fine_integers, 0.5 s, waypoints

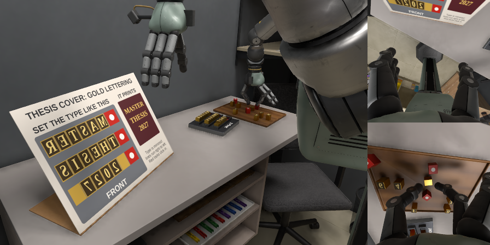R 311 -673 899, -6 0 -100, -98 16 6, 24, tips 0 -22 145, 23 102 129, 0 20 146, -23 103 129. L 408 51 1179, 0 0 -100, 0 -100 0, 126, tips 0 76 145, 23 -74 147, 0 -74 147, -23 -74 147. Base. Camera 147 613 1316, 35 -85 -39, -92 -38 1
31114,-67320,89872,20033,-23633,-617,2420,0,-2179,14469,2303,10216,12915,0,2011,14633,-2303,10275,12905,40797,5122,117902,-31400,10,36,12610,0,7574,14486,2303,-7402,14656,0,-7403,14656,-2303,-7403,14656,0,0,0

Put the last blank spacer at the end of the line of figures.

31084,-67437,88025,19930,-23719,-650,2444,0,-2110,14458,2303,10224,12906,0,1984,14622,-2303,10286,12935,40803,5113,117898,-31408,10,23,12610,0,7574,14486,2303,-7402,14656,0,-7403,14656,-2303,-7403,14656,3,14,4
